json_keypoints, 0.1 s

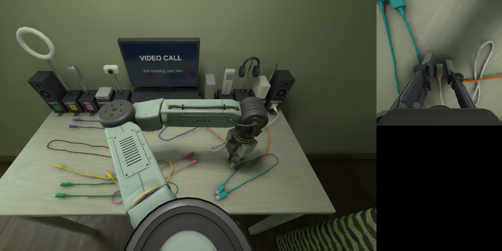R 534 -171 26, -1 0 -100, 86 51 0, 22. Base. Head 0 50. Camera 233 0 580, 65 0 -76, 0 -100 0
{"arm": {"points": [535.2, -171.0, 145.9, 516.5, -181.3, 26.0, 552.2, -159.9, 25.8]}, "base": [0.0, 0.0, 0.000], "head": [0.002, 0.868]}

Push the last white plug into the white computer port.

{"arm": {"points": [536.0, -172.0, 138.9, 517.5, -182.3, 19.0, 553.2, -160.9, 18.8]}}
